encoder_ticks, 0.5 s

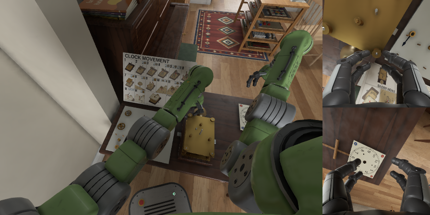R joints 46 29 64 17 55 -141 9, 462 -594 204, 0 0 -100, 100 0 0, 69, tips 18 -43 146, 18 43 147, -18 43 147, -18 -43 147. L joints -49 40 37 21 41 -121 2, 466 -251 116, 0 0 -100, -2 100 0, 28, tips 19 22 147, 18 -22 147, -18 -22 147, -18 22 146. Torso joints 688. Base. Camera 104 -19 743, 55 -12 -82, -21 -98 0
2573,2373,2773,2246,2675,439,2149,69,18,-43,146,18,43,147,-18,43,147,-18,-43,147,1487,2509,2464,2282,2516,675,2065,28,19,22,147,18,-22,147,-18,-22,147,-18,22,146,688,0,0,2048

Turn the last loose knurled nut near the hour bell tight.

2573,2373,2773,2246,2675,440,2149,69,18,-43,146,18,43,147,-18,43,147,-18,-44,147,1490,2427,2646,2153,2494,718,2775,28,19,22,147,18,-22,147,-18,-22,147,-18,22,147,688,0,0,2048
